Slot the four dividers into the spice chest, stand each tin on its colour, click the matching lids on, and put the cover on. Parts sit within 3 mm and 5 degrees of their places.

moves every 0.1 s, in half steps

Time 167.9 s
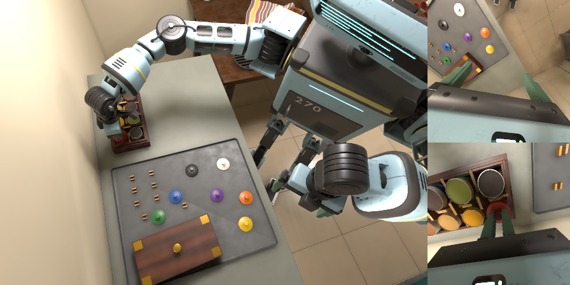C562 R425718366500600499527499404014e476648423 L562652290500600501586500449110e634624284

R500498503
hold
R499500501
R499504501500500500510
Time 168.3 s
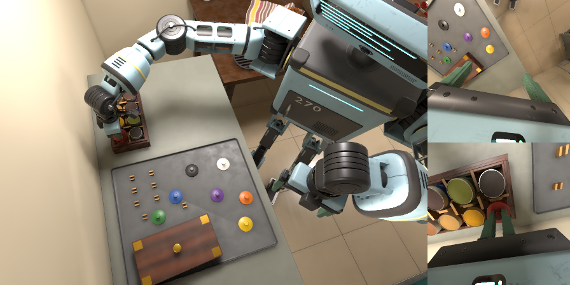C562 R425718367500600499527499404014e476648423 L562652291500600500586500449110e634623284

R500504500500500500507
hold
hold
R500498500
R500476500
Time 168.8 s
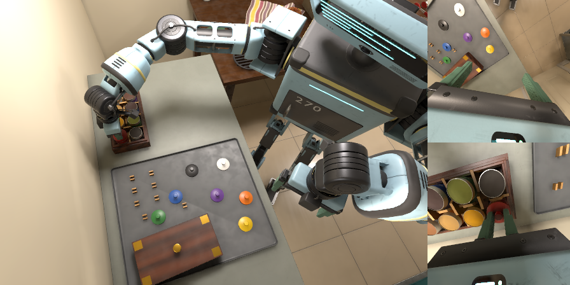C562 R425718367500600499527499404021e476648423 L562652291500600501586500449110e634623284

R504452498
R534450488
R568464474500500500507
R589480466
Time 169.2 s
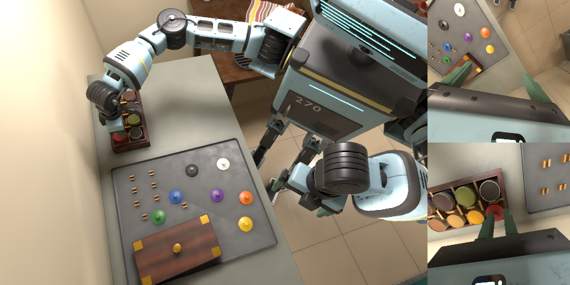C562 R432709364500600499527499404024e476645427 L562652291500600501586500449110e634623284

R598490460
R601496460e500492503
R601498460501498499500e500488492
R603500460
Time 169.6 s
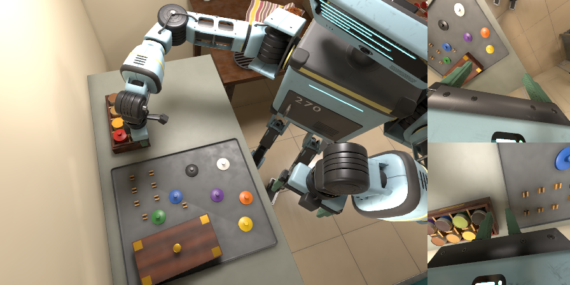C562 R454707355500600499528499404028e477643429 L562652291500600501586500449110e634623284

R601502460500500500500
R601506460
R601508460
R599516461e500494456
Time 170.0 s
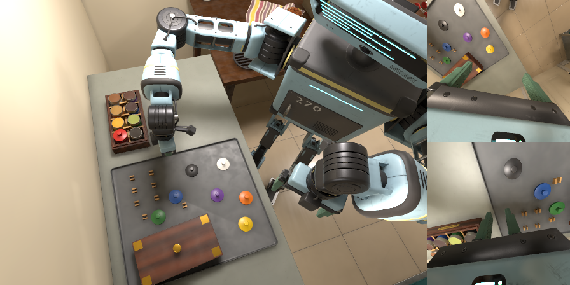C562 R476708347499600500528500404028e476642423 L562652291500600501586500449110e634623284

R595526463e501496449
R578544469e501506452
R559558478
R534554488
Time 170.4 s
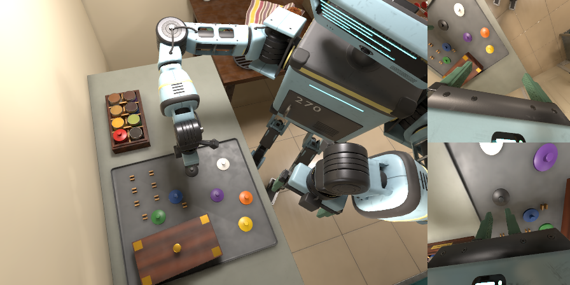C562 R493717340499600500528500404028e477643413 L562652290500600501586500449110e634624284

R515546495
R504528498
hold
hold
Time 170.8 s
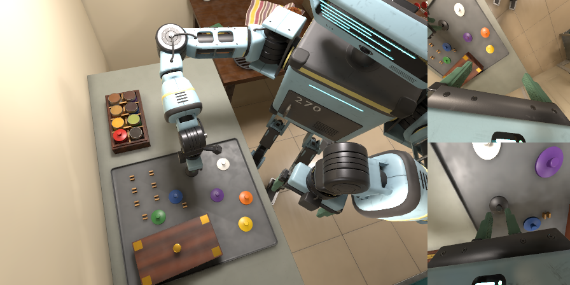C562 R495723339500600500528500404028e477646410 L562652291500600501586500449110e634623284

hold
R497516500501500499500
R497532500
R499544501
